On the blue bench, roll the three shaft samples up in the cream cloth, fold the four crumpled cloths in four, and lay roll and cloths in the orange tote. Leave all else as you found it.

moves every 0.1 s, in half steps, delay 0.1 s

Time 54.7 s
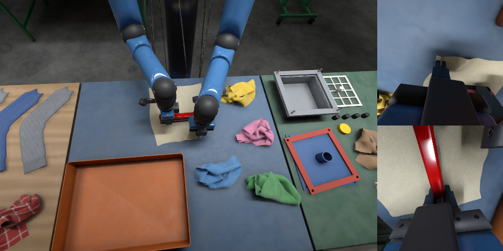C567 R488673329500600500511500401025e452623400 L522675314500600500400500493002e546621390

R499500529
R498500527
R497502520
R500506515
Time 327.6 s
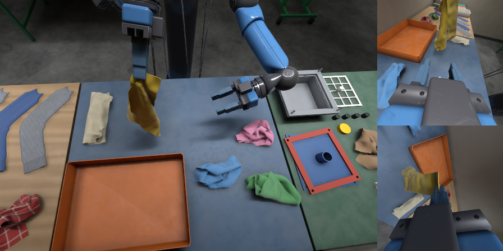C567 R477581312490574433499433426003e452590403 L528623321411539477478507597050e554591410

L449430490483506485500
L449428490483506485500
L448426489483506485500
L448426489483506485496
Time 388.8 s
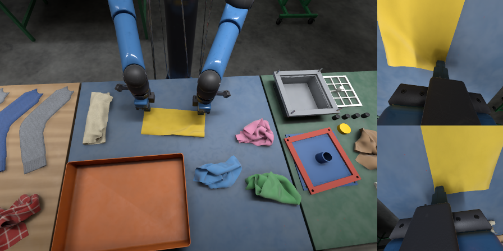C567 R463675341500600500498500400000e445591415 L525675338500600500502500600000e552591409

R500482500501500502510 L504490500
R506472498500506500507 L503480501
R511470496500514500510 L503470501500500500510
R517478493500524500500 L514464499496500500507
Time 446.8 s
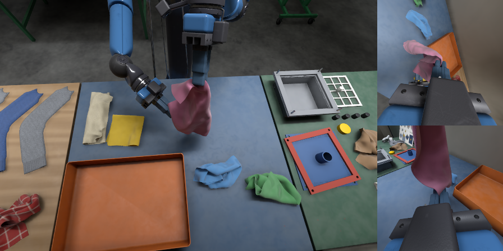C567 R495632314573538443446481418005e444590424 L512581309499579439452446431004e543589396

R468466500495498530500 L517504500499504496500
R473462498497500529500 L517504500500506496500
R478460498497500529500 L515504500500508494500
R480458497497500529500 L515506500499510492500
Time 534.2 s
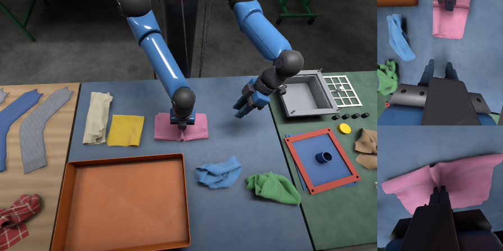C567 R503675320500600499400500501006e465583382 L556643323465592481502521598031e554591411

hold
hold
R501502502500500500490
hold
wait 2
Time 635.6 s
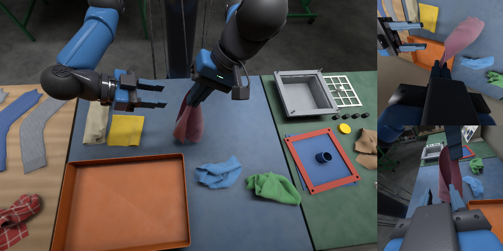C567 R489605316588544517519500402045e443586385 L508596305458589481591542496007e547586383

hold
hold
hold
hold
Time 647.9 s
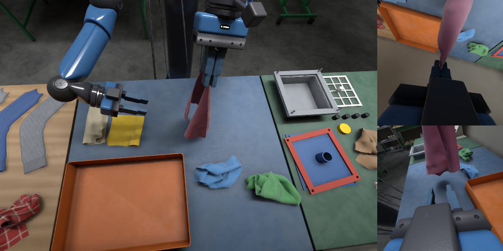C567 R473627318593538498498500400032e440589395 L517579308492585448599514507007e543587389

hold
hold
hold
hold
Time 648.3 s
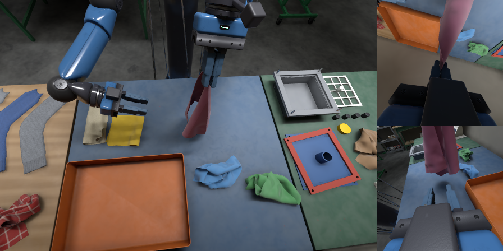C567 R473627318593538499499500400032e440589395 L516580308492585448599513507007e543587389

hold
hold
hold
hold
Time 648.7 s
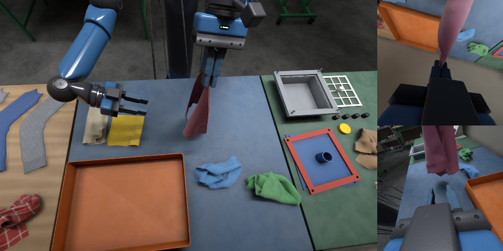C567 R473627318593538499499500400032e440589395 L516580308492585448599513507007e543587389

hold
hold
hold
hold
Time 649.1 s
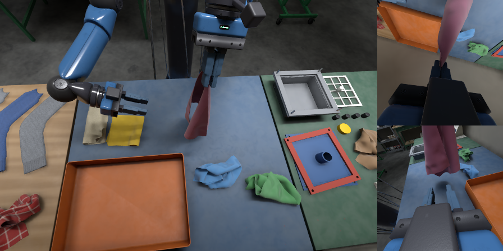C567 R473627318593538499499500400032e440589395 L516580308492585448599513507007e543587389

hold
hold
hold
hold
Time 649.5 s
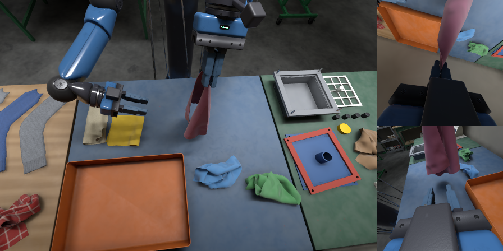C567 R473627318593538499499500400032e440589395 L516580308492585448599513507007e543587389

hold
hold
hold
hold
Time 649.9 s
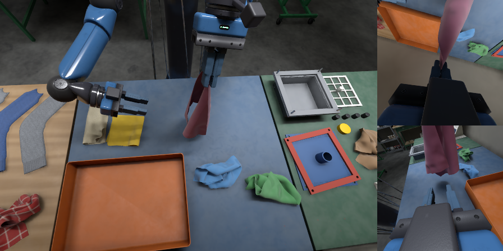C567 R473627318593538499499500400032e440589395 L516580308492585448599513507007e543587389

hold
hold
hold
hold
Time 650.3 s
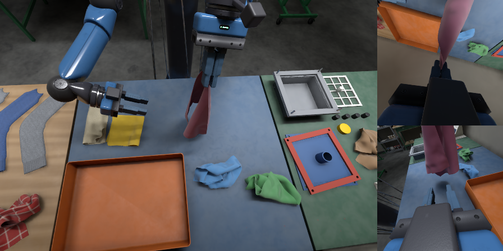C567 R473627318593538499499500400032e440589395 L516580308492585448599513507007e543587389

hold
hold
hold
hold
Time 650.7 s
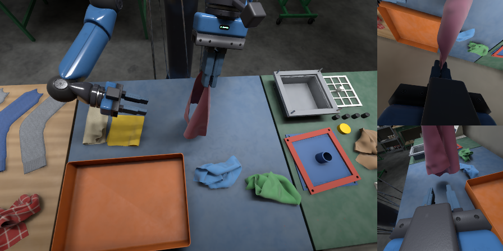C567 R473627318593538499499500400032e440589395 L516580308492585448599513507007e543587389

hold
hold
hold
hold
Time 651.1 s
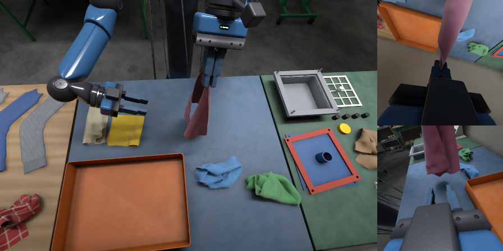C567 R473627318593538499499500400032e440589395 L516580308492585448599513507007e543587389

hold
hold
hold
hold
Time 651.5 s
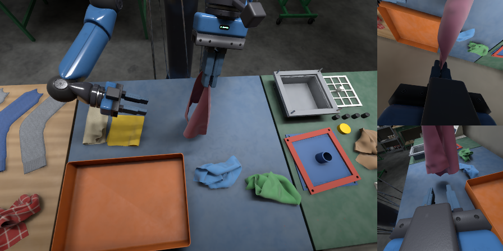C567 R473627318593538499499500400032e440589395 L516580308492585448599513507007e543587389

hold
hold
hold
hold
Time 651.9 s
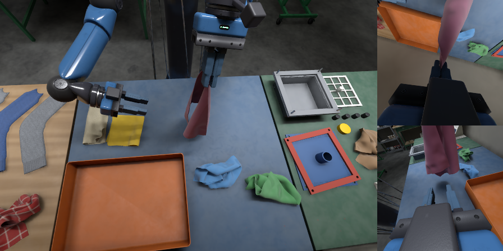C567 R473627318593538499499500400032e440589395 L516580308492585448599513507007e543587389

hold
hold
hold
hold
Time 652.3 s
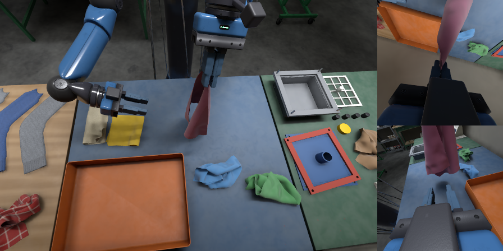C567 R473627318593538499499500400032e440589395 L516580308492585448599513507007e543587389

hold
hold
hold
hold
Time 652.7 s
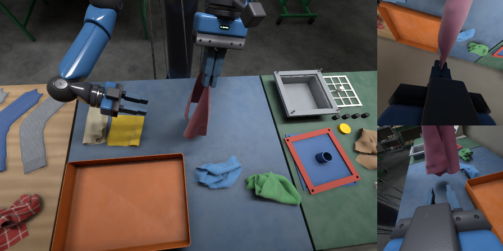C567 R473627318593538499499500400032e440589395 L516580308492585448599513507007e543587389

hold
hold
hold
hold
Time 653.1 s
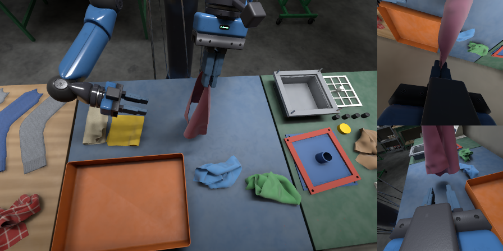C567 R473627318593538499499500400032e440589395 L516580308492585448599513507007e543587389

hold
hold
hold
hold
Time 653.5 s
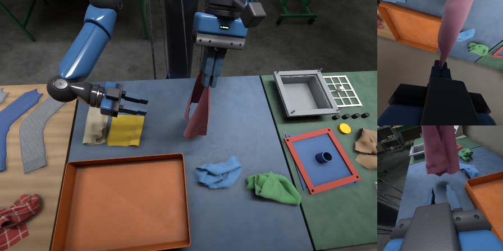C567 R473627318593538499499500400032e440589395 L516580308492585448599513507007e543587389

hold
hold
hold
hold
hold
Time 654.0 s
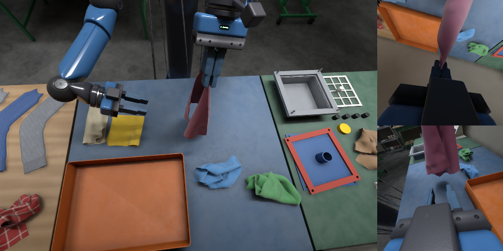C567 R473627318593538499499500400032e440589395 L516580308492585448599513507007e543587389

hold
hold
hold
hold
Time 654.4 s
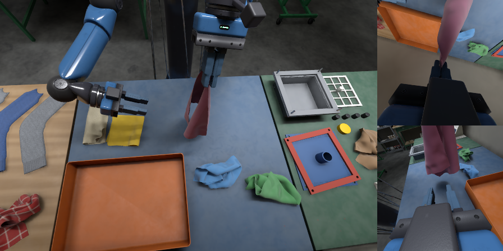C567 R473627318593538499499500400032e440589395 L516580308492585448599513507007e543587389

hold
hold
hold
hold
hold
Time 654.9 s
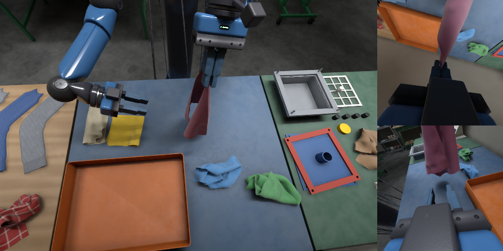C567 R473627318593538499499500400032e440589395 L516580308492585448599513507007e543587389

hold
hold
hold
hold
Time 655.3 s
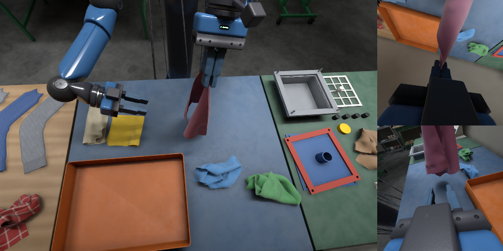C567 R473627318593538499499500400032e440589395 L516580308492585448599513507007e543587389

hold
hold
hold
hold
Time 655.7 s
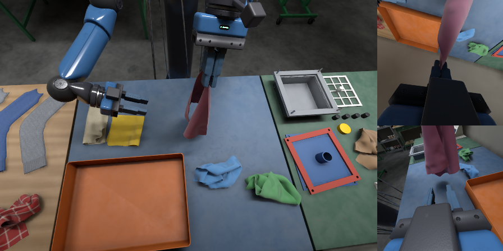C567 R473627318593538499499500400032e440589395 L516580308492585448599513507007e543587389

hold
hold
hold
hold
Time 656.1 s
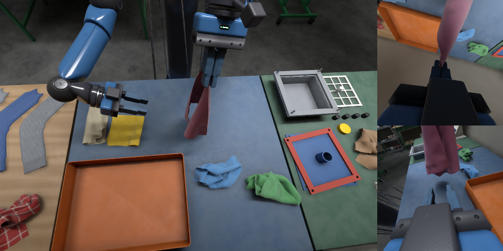C567 R473627318593538499499500400032e440589395 L516580308492585448599513507007e543587389

hold
hold
hold
L500498500498500501500
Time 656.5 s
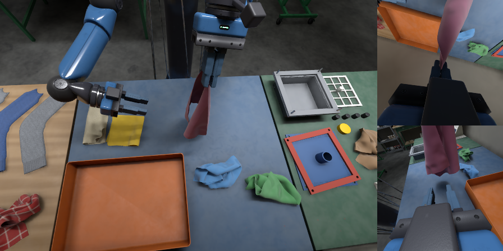C567 R473627318593538499499500400032e440589395 L516580308492585448599513507007e543587389

L499498498496502501500
L499500498496502500500
L499500498494502500500
L497498497490504502500
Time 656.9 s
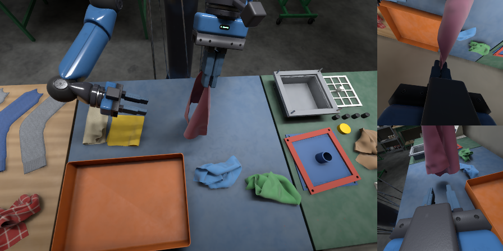C567 R473627318593538499499500400032e440589395 L516580307492584446599514506007e543588390

L496496495489504500500
L495498493487504499500
L494498491484504502500
L494498491484506502500
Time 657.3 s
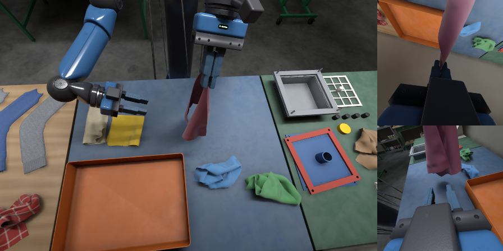C567 R473627318593538499499500400032e440589395 L515579306490579440599514502007e545589394

L495496493483506500500
L495496493483506500500
L495496493484506502500
L495498493486504501500
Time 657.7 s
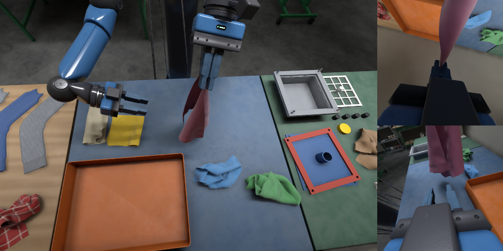C567 R473627318593538499499500400032e440589395 L514579304486571431599515496007e547590400

L495496493483504500500
L495498493483506500500
L494496491483506500500
L495496493484506502500
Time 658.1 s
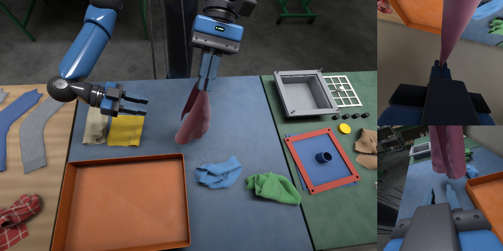C567 R473627318593538499499500400032e440589395 L513578303483562423598515490007e550591405

L495496493486506501500
L496498495486504501500
L496498495487504501500
L497498497489504500500
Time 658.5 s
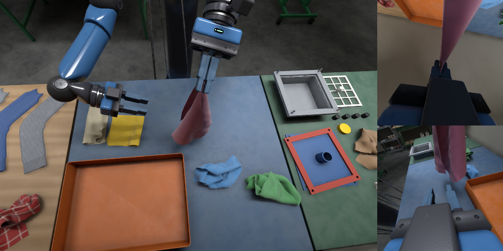C567 R473627318593538499499500400032e440589395 L512578301479552417598515484007e552591411

L497496497492502501500
L499498498494502500500
hold
L500500500
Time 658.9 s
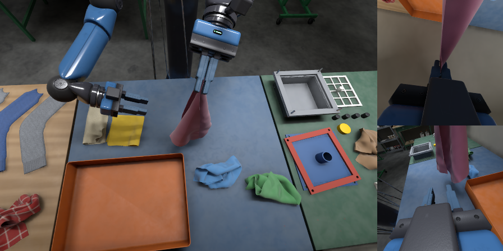C567 R473627318593538499499500400032e440589395 L511577300477547415597514481007e553591413

hold
hold
hold
hold
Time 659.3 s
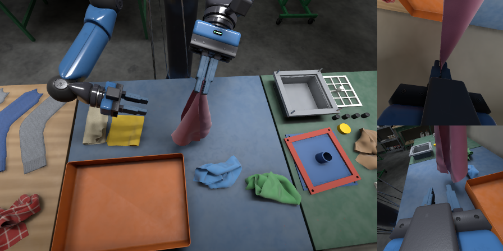C567 R473627318593538499499500400032e440589395 L511577300477547415597514481007e553591413

hold
hold
hold
hold
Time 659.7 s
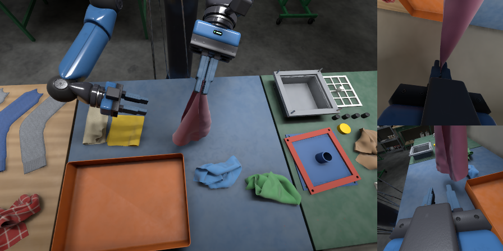C567 R473627318593538499499500400032e440589395 L511577300477547415597514481007e553591413

hold
hold
hold
hold
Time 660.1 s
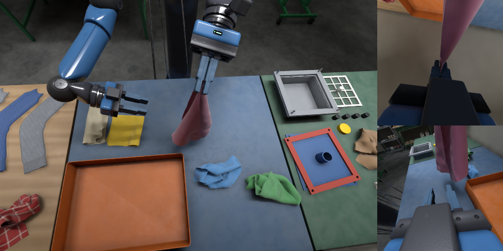C567 R473627318593538499499500400032e440589395 L511577300477547415597514481007e553591413

hold
hold
hold
hold
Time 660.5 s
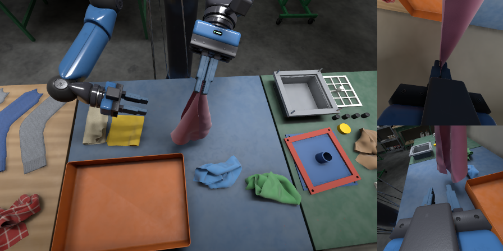C567 R473627318593538499499500400032e440589395 L511577300477547415597514481007e553591413

hold
hold
hold
hold
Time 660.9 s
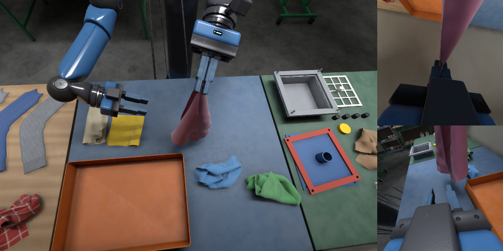C567 R473627318593538499499500400032e440589395 L511577300477547415597514481007e553591413

hold
hold
hold
hold
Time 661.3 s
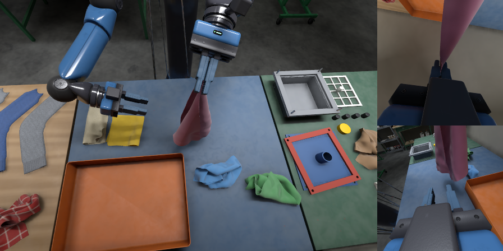C567 R473627318593538499499500400032e440589395 L511577300477547415597514481007e553591413

hold
hold
hold
hold
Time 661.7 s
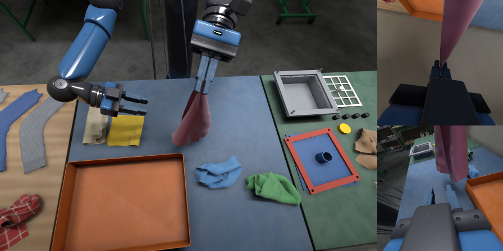C567 R473627318593538499499500400032e440589395 L511577300477547415597514481007e553591413

hold
hold
hold
hold
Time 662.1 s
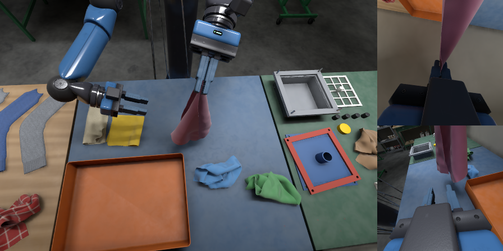C567 R473627318593538499499500400032e440589395 L511577300477547415597514481007e553591413

hold
hold
hold
hold
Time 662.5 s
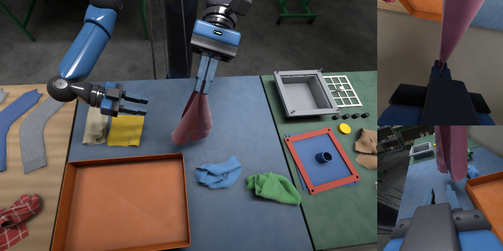C567 R473627318593538499499500400032e440589395 L511577300477547415597514481007e553591413

hold
hold
hold
hold
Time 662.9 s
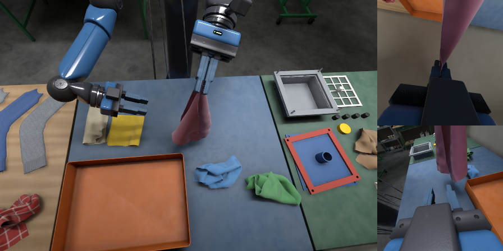C567 R473627318593538499499500400032e440589395 L511577300477547415597514481007e553591413

hold
hold
hold
hold
